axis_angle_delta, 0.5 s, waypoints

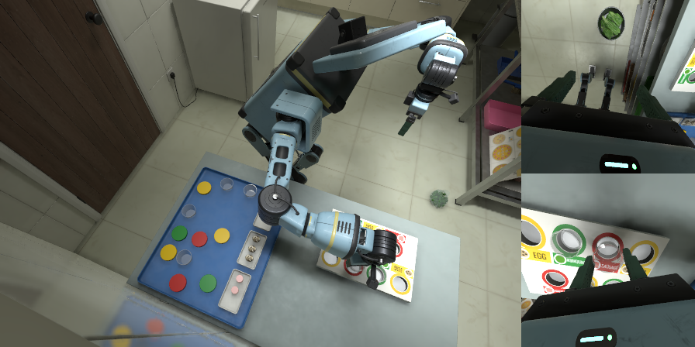R 489 -526 76, -1 0 -100, -84 -55 1, 51. L 431 -23 254, 0 0 -100, 0 -100 0, 110. Base. Camera 314 -857 1009, -26 43 -86, 86 51 0

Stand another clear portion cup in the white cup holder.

right position: -0.1 0.0 -2.1; rotation: 0.21 -0.94 0.27 0.1; gripper: 5.0
left position: 0.0 0.0 0.0
